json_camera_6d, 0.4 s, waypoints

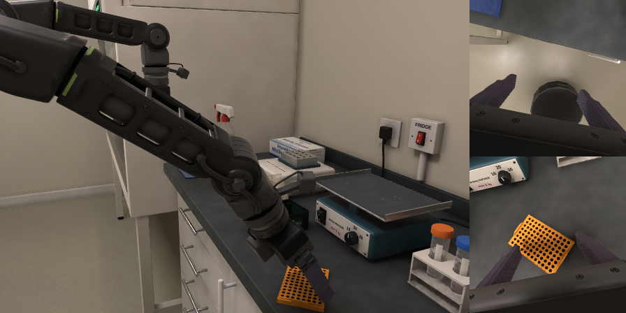R 120 202 626, 46 72 52, 46 30 -83, 98. L -205 -50 990, 0 96 27, 38 25 -89, 110. Camera 412, 0 -96 -27
{"right": {"position": [0.120, 0.202, 0.626], "rotation": [0.755, -0.626, 0.194, 0.463, 0.300, -0.834], "gripper": 0.098}, "left": {"position": [-0.205, -0.050, 0.990], "rotation": [0.926, -0.100, 0.365, 0.378, 0.254, -0.890], "gripper": 0.110}}

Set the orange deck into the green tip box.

{"right": {"position": [0.123, 0.196, 0.639], "rotation": [0.494, -0.767, 0.410, 0.795, 0.207, -0.570], "gripper": 0.098}, "left": {"position": [-0.205, -0.050, 0.990], "rotation": [0.926, -0.101, 0.364, 0.378, 0.254, -0.890], "gripper": 0.110}}
